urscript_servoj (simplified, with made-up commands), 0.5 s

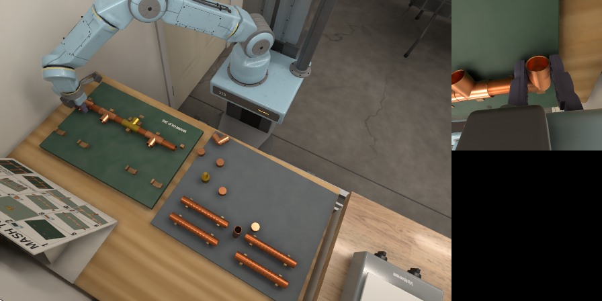R joints 42 54 2 73 -20 62 -55, 538 -415 38, 0 -1 -100, 0 -100 1, 26. Torso joints 536. Base. Camera 873 254 883, -45 -17 -88, -46 89 7
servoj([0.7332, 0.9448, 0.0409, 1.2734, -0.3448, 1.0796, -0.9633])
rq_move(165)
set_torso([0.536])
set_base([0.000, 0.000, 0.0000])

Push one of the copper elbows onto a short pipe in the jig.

servoj([0.7259, 0.9354, 0.0413, 1.2968, -0.3389, 1.0604, -0.9490])
rq_move(251)
